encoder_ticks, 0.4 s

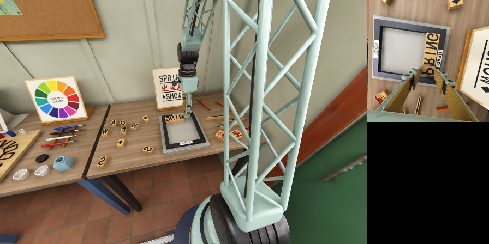R joints 16 20 122 0 38 91, 599 -162 90, 0 0 -100, 96 -29 0, 49. Torso joints 10. Base. Head -29 43. Camera 52 169 584, 64 -36 -68, -49 -87 0
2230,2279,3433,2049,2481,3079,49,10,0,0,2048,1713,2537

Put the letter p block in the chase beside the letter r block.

2230,2288,3439,2051,2466,3077,41,9,0,0,2048,1715,2538
